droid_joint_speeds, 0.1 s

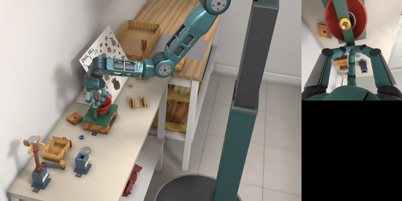R joints -25 28 73 -36 -84 -114, 540 146 169, 0 1 -100, -74 68 0, 14, tips 0 -15 152, 13 8 152, -13 7 152. Torso joints 837. Base. Camera -31 1494 1229, 18 -79 -58, -97 -25 4

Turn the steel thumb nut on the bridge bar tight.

[0.02, 0.61, -1.11, 0.04, -1.01, 2.05, 0.90, 0.000, 0.000, 0.000, 0.000, 0.000, 0.000, 0.000, 0.000, 0.000, 0.000, 0.000, 0.000, 0.00]
